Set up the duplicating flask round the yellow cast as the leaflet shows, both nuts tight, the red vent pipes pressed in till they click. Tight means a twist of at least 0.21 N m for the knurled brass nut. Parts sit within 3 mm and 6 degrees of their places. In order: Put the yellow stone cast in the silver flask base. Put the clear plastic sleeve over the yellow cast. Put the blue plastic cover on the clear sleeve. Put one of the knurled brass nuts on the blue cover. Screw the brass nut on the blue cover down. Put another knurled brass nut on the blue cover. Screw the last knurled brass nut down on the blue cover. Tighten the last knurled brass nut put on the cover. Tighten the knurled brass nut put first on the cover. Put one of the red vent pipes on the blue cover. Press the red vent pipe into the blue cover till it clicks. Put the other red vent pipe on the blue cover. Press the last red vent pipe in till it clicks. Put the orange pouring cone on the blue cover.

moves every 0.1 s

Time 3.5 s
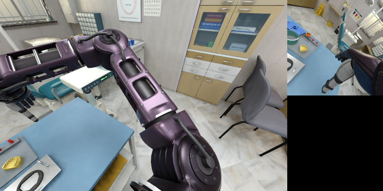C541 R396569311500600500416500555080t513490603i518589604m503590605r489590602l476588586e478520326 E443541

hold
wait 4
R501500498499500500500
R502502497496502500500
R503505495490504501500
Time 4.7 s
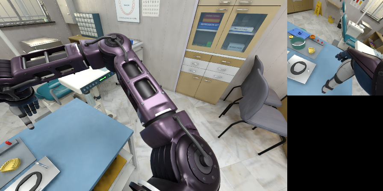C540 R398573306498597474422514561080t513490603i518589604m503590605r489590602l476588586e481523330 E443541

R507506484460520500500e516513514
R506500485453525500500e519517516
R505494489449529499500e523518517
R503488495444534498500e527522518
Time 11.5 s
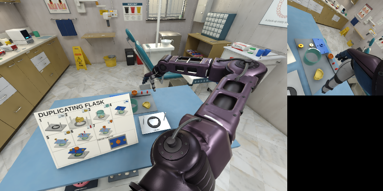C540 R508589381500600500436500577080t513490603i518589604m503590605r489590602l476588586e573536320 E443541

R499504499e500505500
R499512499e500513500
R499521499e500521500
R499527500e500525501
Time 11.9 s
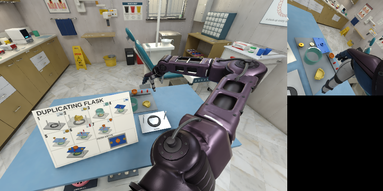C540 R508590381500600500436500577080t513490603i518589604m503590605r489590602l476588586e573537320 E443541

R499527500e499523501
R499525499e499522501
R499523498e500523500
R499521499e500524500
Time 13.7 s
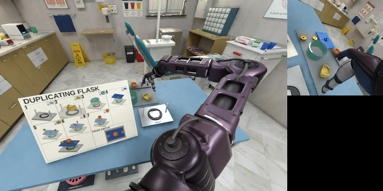C540 R508590381500600500436500577080t513490603i520589604m505590605r491535574l481538578e573536320 E443541

Rl501494475
Rr501499494
Rr500500496l501501497
R499504502500495500500r500501496
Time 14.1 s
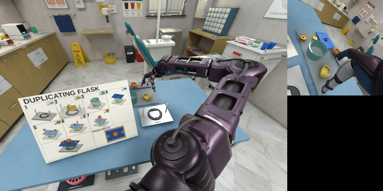C540 R508590381500600500436500577080t513489603i520589604m505590605r492533558l482532552e573536320 E443541

R498509504500489500500
R498513507500485500500r500501499l500500499
R497514507500483500500
R497513508501483500500
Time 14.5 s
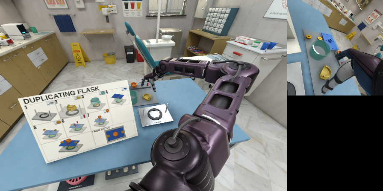C540 R508593383500600499425500566080t513489603i520589604m505590605r492534555l482533550e571539322 E443541

R497514507501483500500
R498514507500483500500
R498515507500483499500
R498514507500483499500
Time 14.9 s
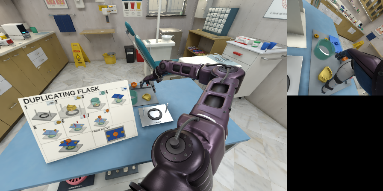C540 R507600387500600500410500544080t513489603i520589604m505590605r492534555l482533550e567544326 E443541

R498514507500483500500
R498513508500483500500
R498514508501483500500
R497514508501483500500
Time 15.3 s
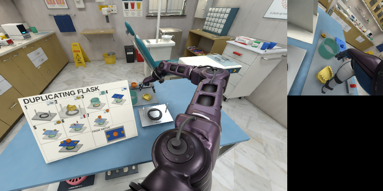C540 R506606390500600500402500522080t513489603i520589604m505590605r492534555l482533550e561548331 E443541

R498514507500483500500
R498514507500483499500
R498514507500483499500
R498512506501486500500
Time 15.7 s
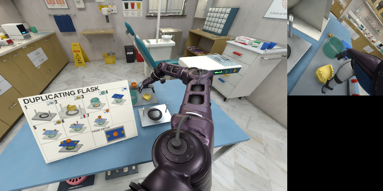C540 R506611393500600499400500502080t513489603i520589604m505590605r492534555l482533550e552553336 E443541

R498509504501489500500
R499504501500493500500
hold
hold
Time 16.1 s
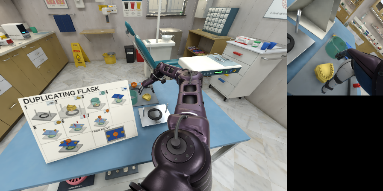C540 R505614395500600499401500488080t513489603i520589604m505590605r492534555l482533550e547555339 E443541

hold
hold
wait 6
R500508499t500505501i500492501m500495500
R501515499501500499500
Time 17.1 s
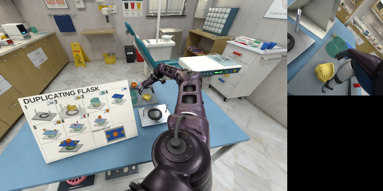C540 R505616395500600500401500488080t513492604i520584605m505587605r492534555l482533550e547555339 E443541

R500514499i500493501m500495500
R500506499t500506500i500495500m500495500
R500507499t500506500i500495500m500495500
R500511499t500506500m500495500
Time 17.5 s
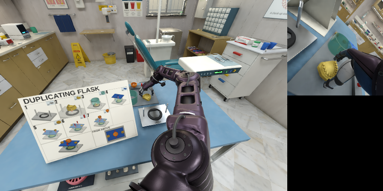C540 R506620395501600500401501488067t513499604i520577605m505581605r492534555l482533550e546557339 E443541

R499509499t500506500i500496500m500495500
R499504499t500506500i501500500m500495500
Rt500506500i500501500m500495500
Rt500501500m500495500
Rt500505500i500498500m500498500
Rt500513500i500493500m500494499r500500498l500500498
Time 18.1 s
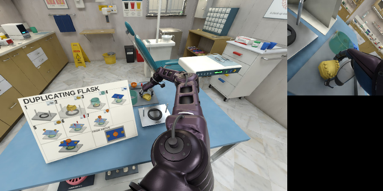C540 R506622395501600500401501488060t513504604i520576605m505576605r492534555l482533550e545558339 E443541

Rt501522499i499489500m500491499
Rt501524498i499489500m500489499r500500497l501500498
Rt501524498i499488500m500488499l501500498
Rr500500498
Rr500500498l500500498
Rr500500498l500500498
hold
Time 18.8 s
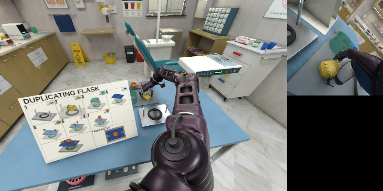C540 R506622395501600500401501488057t513505605i521574605m505575605r492534550l482533545e545558339 E443541

Rt501523497r500500498l500500498
hold
R500494498
R499485498r500501498l500501499
R500477498500504500500
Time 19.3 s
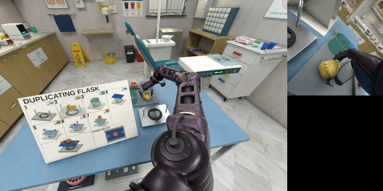C541 R506618395501600500401501488057t513506605i521574605m505576605r492534548l482533544e546557339 E443541

R500472497500511500500
R501472495500517500500i498492500m501486498r499501499l500501499
R501472494500520501500
R501474494500521501500
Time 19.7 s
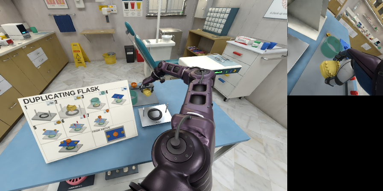C540 R506608393500600500401500511055t513506604i520573606m505576605r491535547l482535543e555551335 E443541

R501475494500521500500
R500475494500521500500
R501476494500521500500e518492487
R501478493500521501500e516494488
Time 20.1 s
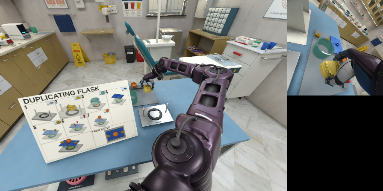C540 R507598391501600500408500539055t513506604i520573606m505576605r491535547l482535543e563546330 E443541

R501481492500521501500
R502485491500521500500
R503489489500521500500
R503493487500521500500
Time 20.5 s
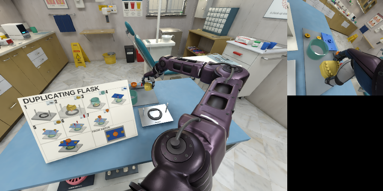C540 R508593388500600501423500564055t513506604i520573606m505576605r491535547l482535543e569543324 E443541

R503496486500521500500
R504498485499521500500
R504499485500521501500
R504500484500522501500t499522498r500501500
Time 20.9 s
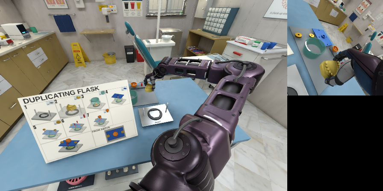C540 R510592382500600501444499583055t513506604i520573606m505576605r491535547l482535543e573538320 E443541

R503500484500522500500
R503499485499522500500e505499495
R503499485499521500500
R504499484500521500500
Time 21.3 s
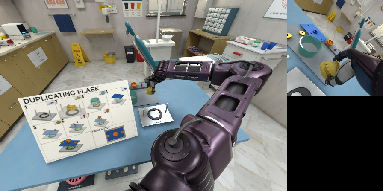C540 R512592377500600500471500596055t512506605i520572606m505576605r491536547l482535543e575537318 E443541

R504500484500521500500
R504500484500522500500
R504500483500522500500
R505500482500521500500t502522497e496494502
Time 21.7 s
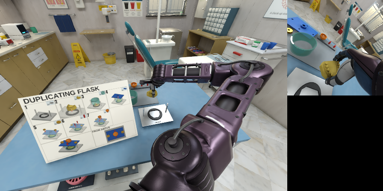C540 R514592370500600501500499600055t512506605i520572606m505576605r491536547l482535543e575536317 E443541

R505499481499521500500e494487502
R505499480499521500500e491483503
R505500479500521499500e491483504
R505500479500521499500e488479504
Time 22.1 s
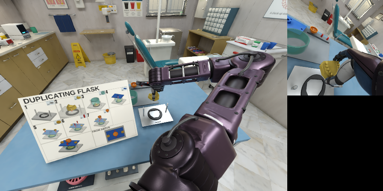C540 R516592364500600501525499597055t513506605i520572606m505576605r491536547l482535543e572530318 E443541

R506500479500521500500e483471503
R506505479500521500500e480470504
R505513480500519500500e479477508
R503525485499514500500e478490514
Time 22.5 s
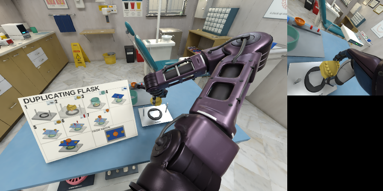C540 R519596355501600501553499585055t513506605i520572606m505576605r491536547l482535543e565520321 E443541

R502534492499508500500e477501518
R500537497e479507519
R500533499500501500500e483510516
R500523499e489509511
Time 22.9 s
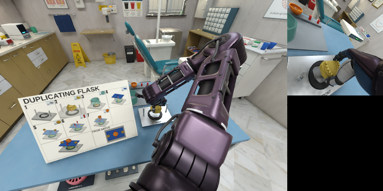C540 R519608354501600500557500582055t513506605i520572606m505576605r491536547l482535543e557522327 E443541

Re495505505
R499502499
R499499499
hold
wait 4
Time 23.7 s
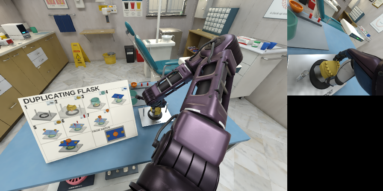C540 R519611354500600500557500582055t513506605i520572606m505576605r491536547l482535543e556523329 E443541

hold
R499500499
R498502499500499500500e495499502
R498504500e493498503
R498504500500498500500e494497502
R498504500e495498502
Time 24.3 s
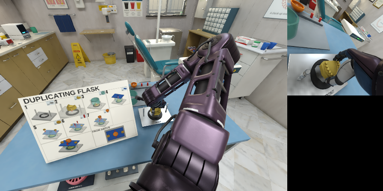C540 R519613354500600500556500583055t513506605i520572606m505576605r491536547l482535543e554522330 E443541

R498504499501498500500e494498503
R498504500501498501500e496498502
R498504499e495498502
R498504499500498500500e496500502
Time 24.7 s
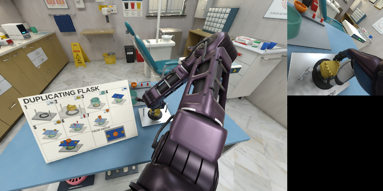C540 R518614354500600501554500584055t513506605i520572606m505576605r491536547l482535543e552522331 E443541

R498504499
R498504500500498500500
R499504500
R499504499
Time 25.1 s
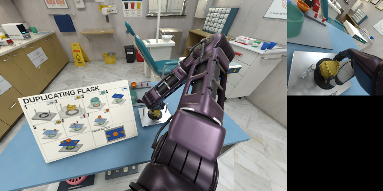C540 R518616354500600501552500586055t513506605i520572606m505576605r491536547l482535543e552523331 E443541

R499505499
R499505499
R499505499
R499503499
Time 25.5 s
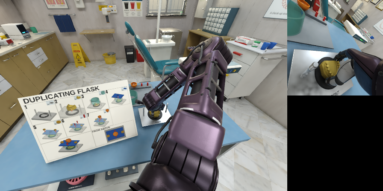C540 R518618354500600501552500586055t513506605i520572606m505576605r491536547l482535543e552525332 E443541

hold
R499499500
hold
hold
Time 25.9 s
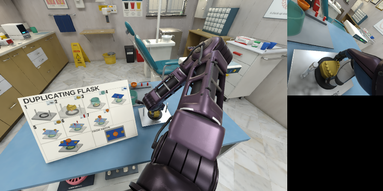C540 R518618354500600501552500586055t513506605i520572606m505576605r491536547l482535543e552525332 E443541

R499500499
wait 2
Rt500512499i499495500m501492499
Rt500501500i500499500m500499500
Rt500498500i500502500m500502500
R499499499t500496500i500504500m500504500
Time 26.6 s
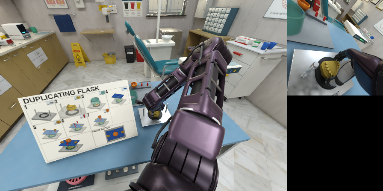C540 R518618354500600501552500586058t513504604i520573606m505577605r491536547l482535543e552526332 E443541

Rt500490500i500510500m500509500r500500501l500500501
Rt500489500i500510500m500510500r500499504l500499503
Rt500493500m500504500r500499503l501498505
Rr500498505
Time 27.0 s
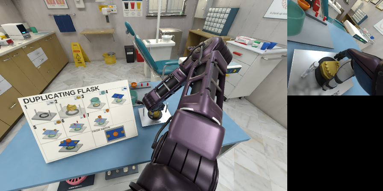C540 R518618354500600501552500586080t513493604i520584606m505587606r491535550l482533545e552525332 E443541

Rr500500503l500500503
R499499499m501499500r500501503l500500502
R499494499r500500502
R499485499r500499502l500500501
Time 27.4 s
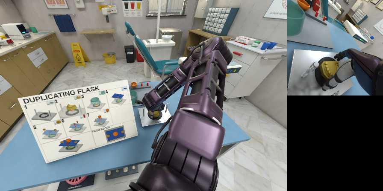C540 R518617354500600501552500586078t513494605i520585606m505585606r492535554l482533549e552525332 E443541

R499474500500499500500r500499502l500500501
R499462501500497500500
R500460502500493500500
R499466503500487500500
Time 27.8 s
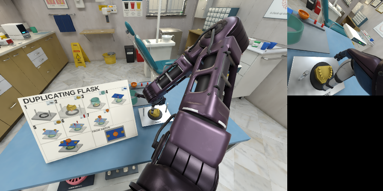C540 R518607354500600501549500587078t513494605i520585606m506585606r492534555l482533550e552512325 E443541

R499476505500482500500
R499482506500480499500
R499484507500480499500
R498485506500481500500
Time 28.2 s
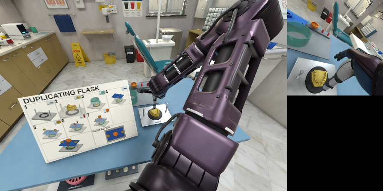C540 R517596357500600501524499597078t513494605i520585606m506585606r492534556l482533550e554503316 E443541

R498486505500483500500
R498489504500487500500
R499492503500491500500
hold
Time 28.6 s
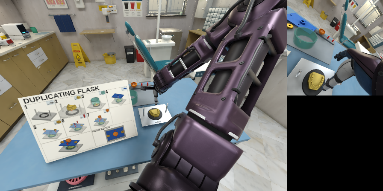C540 R517592359500600500505500600078t513494605i520585606m506585606r492534556l482533550e555499311 E443541

hold
hold
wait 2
R498501499
hold
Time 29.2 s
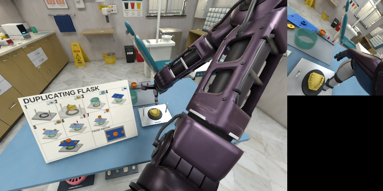C540 R517592359500600500504500600078t513494605i520585606m506585606r492534556l482533550e555498311 E443541

hold
hold
R499500500e502502501
R499500502500499499500e503504502
R497501505499497498500e504507504
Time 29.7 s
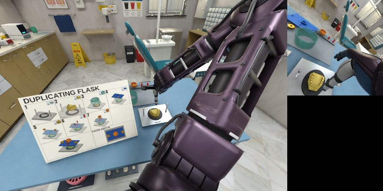C540 R517592359500600500504500600078t513494605i520585606m506585606r492534556l482533550e556499311 E443541

R495502509499494497500e506511507
R493504513499492497500e508516510
R492505517499490496500e509520513
R490506519498488496500e510525515
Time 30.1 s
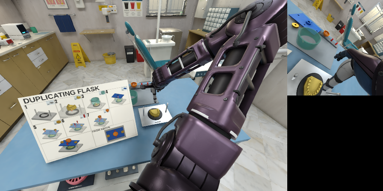C540 R515594365505600499491502600078t513494605i520585606m506585606r492534556l482533550e558505315 E443541

R487507521497485495500e510530517
R484507522497483495500e509534518
R481508522496481496500e507538519
R478508522496479497500e504540520
